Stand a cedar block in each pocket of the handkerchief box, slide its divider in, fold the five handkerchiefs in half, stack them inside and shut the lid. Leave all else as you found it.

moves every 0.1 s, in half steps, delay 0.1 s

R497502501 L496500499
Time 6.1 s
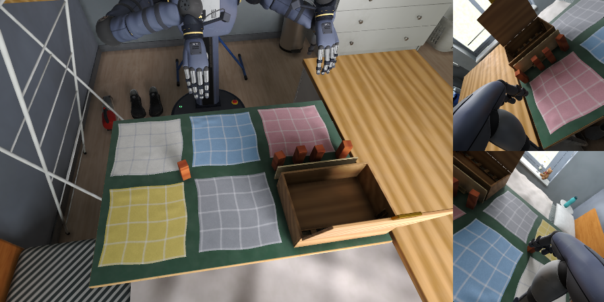C554 R481641421500600500516500401096t515488623i521606624m504606625r487607622l472604602e398622459 L582646460500600499484501599096t515512623i521394624m504394625r487393622l472396602e602650536

B505500498
R500502500 B516500491
B530500482
B543499473
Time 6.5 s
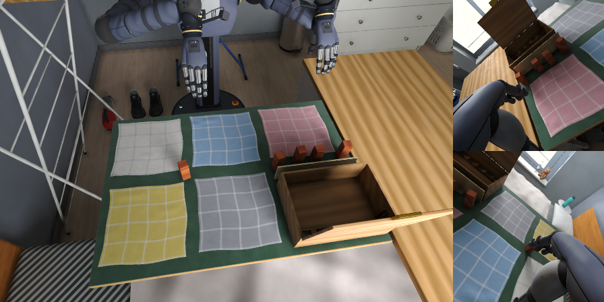C554 R480639420499600498514499401096t515488623i521606624m504606625r487607622l472604602e397621458 L582645456500600498486502599096t515512623i521394624m504394625r487393622l472396602e602650533

R484520473 L485508471 B552498465
B558498460
B560498460
B559498461
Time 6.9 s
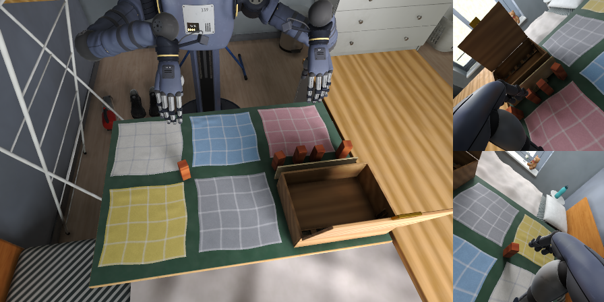C554 R462642393501600500503500400096t515488623i521606624m504606625r487607622l472604602e390621444 L567645419502600500496500600096t515512623i521394624m504394625r487393622l472396602e600650499

B555498464
R510504497 B549498470
L487496502 B538499475
B524499484
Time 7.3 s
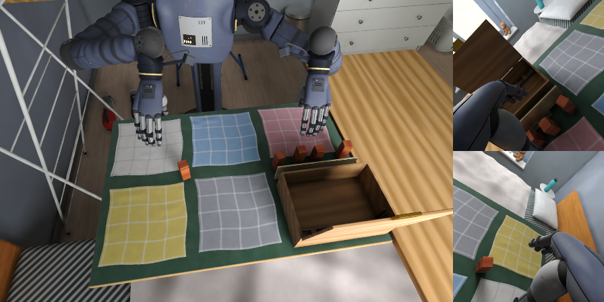C554 R452642372499600500494500400096t515488623i521606624m504606625r487607622l472604602e383620428 L559647386500600500506500600096t515512623i521394624m504394625r487393622l472396602e596650464

R502492511 B510500494
R513492511 L511498510
hold
hold
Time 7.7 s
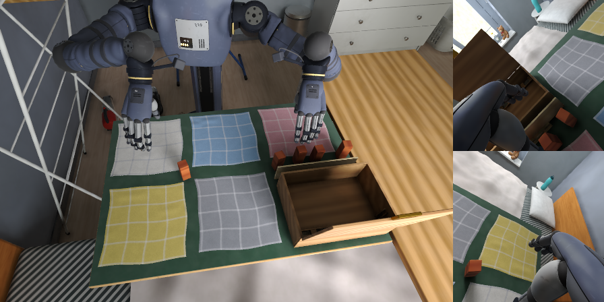C554 R449641369500600500492500400096t515488623i521606624m504606625r487607622l472604602e380621424 L556647382500600499508501600096t515512623i521394624m504394625r487393622l472396602e594650454

hold
hold
hold
hold
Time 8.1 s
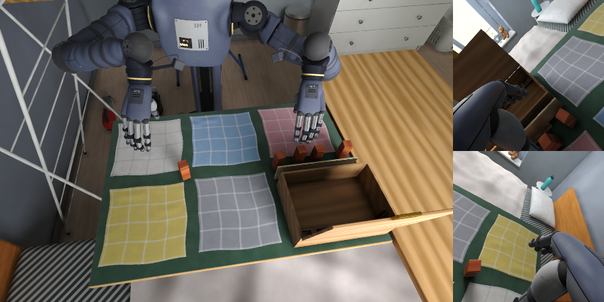C554 R448642369500600500492500400096t515488623i521606624m504606625r487607622l472604602e380621424 L555647382500600500508500600096t515512623i521394624m504394625r487393622l472396602e594650455

hold
hold
hold
Li501500500r500508501l500501501
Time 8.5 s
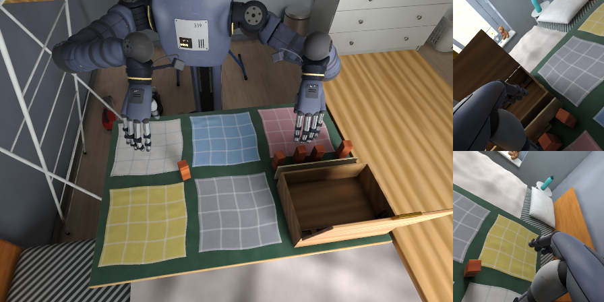C554 R448641369500600500492500400096t515488623i521606624m504606625r487607622l472604602e380621424 L555647382500600499508500600096t515512623i521394624m504394625r487393622l472396602e594650455

Li502500500m501500500r500538496l502520507
Lm502500500r502563471l505552498
Li502500500r502555450l507563471
Lr503528451l505543452
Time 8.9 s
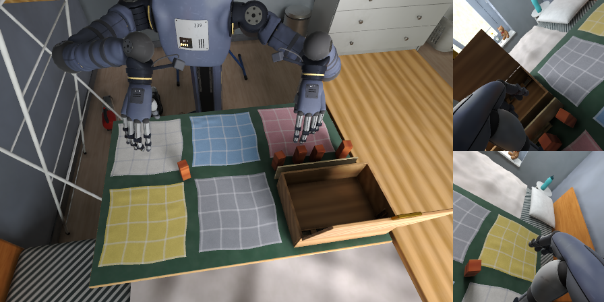C554 R448641369500600500492500400096t515488623i521606624m504606625r487607622l472604602e380621424 L555647382500600499508501600096t515512623i523394624m505394625r488446607l475433607e594650455

Ll502514460
Ll500500482
Lr500499497
L506502500499500502500t500492501i500511501m500508500r500500498l501500498
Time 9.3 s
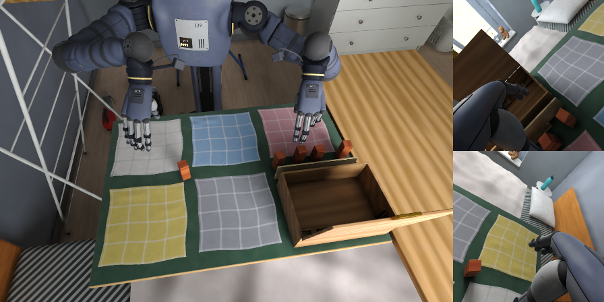C554 R448641369500600500492500400096t515488623i521606624m504606625r487607622l472604602e380621424 L555647382500600499508501600096t515512623i524395624m506394625r490460568l478461561e594650455

L518506502500498506500t500488501i500515501m500512500
L530512504501498509500t500488501i500513500m500512500
L537516504500498511500t500488500i500511500m500512500
L542518506500498513500t500487500i500512500m500512500
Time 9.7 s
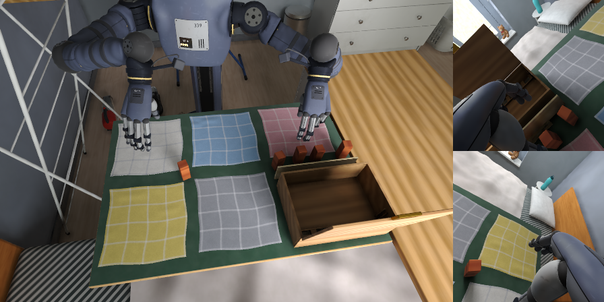C554 R448641369500600500492500400096t515488623i521606624m504606625r487607622l472604602e380621424 L560648382495600500507501600077t515500624i524410625m506406625r490460566l479461560e596651458

L547520506501498515500t500487500i500512500m500512500
L551522505501496515500t500489500i500505500m500511500
L555522507500496517500t500496500i500503500m500505500
L557524507500496517500t500497500m500504500
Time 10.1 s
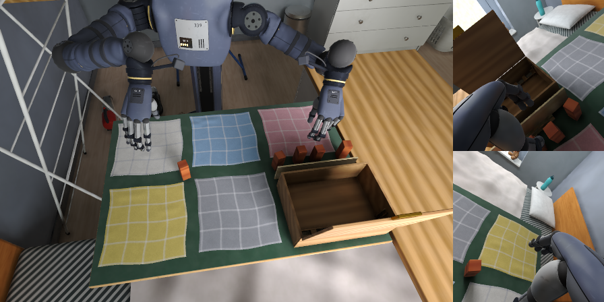C554 R448641369500600500492500400096t515488623i521606624m504606625r487607622l472604602e380621424 L569653384484599499505501600050t515486624i524421625m506420625r490460566l479461560e598654467

L559526508502496518500i500503500
L561526507502496520500t500490499i499507499m500506499r500499498l500499498
L561526507502496520500t500498500i500502500m500502500r500499500l500499500
L561528507500496519500t500501500i500498500m501499500r500500501
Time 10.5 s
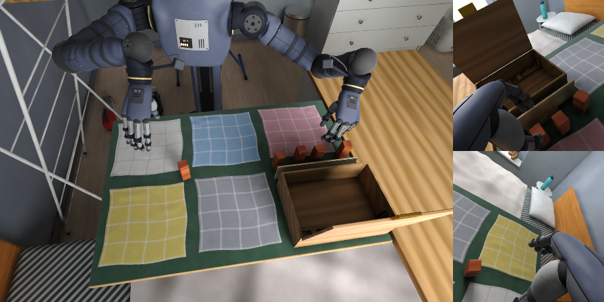C554 R448641369500600500492500400096t515488623i521606624m504606625r487607622l472604602e380621424 L582658385470595499502501600040t515480624i523426625m506425625r490460565l479461559e596661472

L561526509500496517500l500500501
L559526508500496517500i500498500
L555524507502496518500
L553524506503496516500
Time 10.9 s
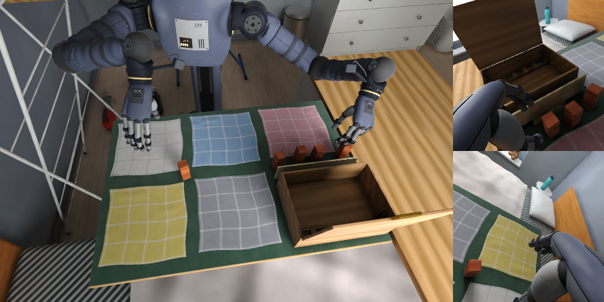C554 R448641369500600500492500400096t515488623i521606624m504606625r487607622l472604602e380621424 L594663387457590498499501600046t515484624i524423625m507423625r490460566l479460560e594665474

L551522505501498515500
L545520505500498513500
L540518506500498513500
L534514506500498511500
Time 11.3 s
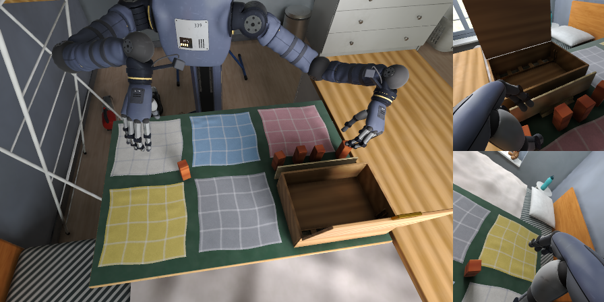C554 R448641369500600500492500400096t515488623i521606624m504606625r487607622l472604602e380621424 L604668388447585498497501600046t515484624i524423625m507423625r490460566l479460560e594665473

L528512504501498509500
L518508502501498504500
hold
L502500501
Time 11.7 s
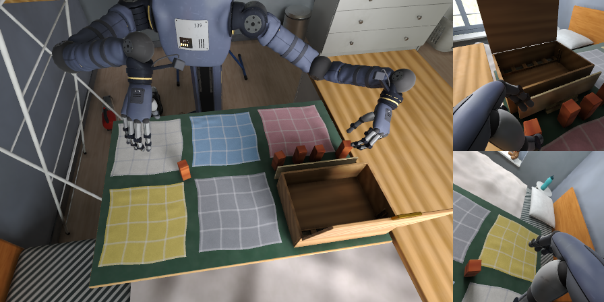C554 R448641369500600500492500400096t515488623i521606624m504606625r487607622l472604602e380621424 L609670389443582497496500600046t515484624i524423625m507423625r490460566l479460560e595664473

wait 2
L500508500497500501500t500497500i500501500m500501500r500500499
L500516500494500500500t501491499i500504500m499504499r500500498l500500499
L500524500490500499500t500496500i500501500m500502500r500500499l500501500
L500528500489500500500t500492499i500504499m500504499r500500498l500500498
